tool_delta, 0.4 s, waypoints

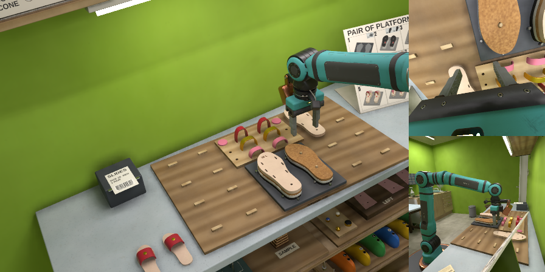R 213 844 1159, -1 100 -1, -91 -1 -41, 72. Camera 1746, -8 58 81, 99 13 0

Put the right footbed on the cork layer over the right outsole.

R441432523501499504500
